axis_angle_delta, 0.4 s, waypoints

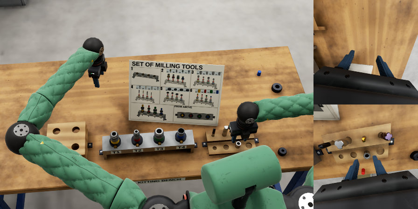R 488 -133 880, 0 1 -100, 11 -99 -1, 41. L 802 477 952, 0 0 -100, 97 -23 0, 65. Base. Camera -387 272 2426, 57 -3 -82, -5 -100 0

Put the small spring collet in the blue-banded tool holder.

right position: 0.0 -0.4 -3.6; rotation: -0.36 -0.10 -0.93 0.5
left position: 0.0 0.0 0.0
base: 0.0 0.0 0.0
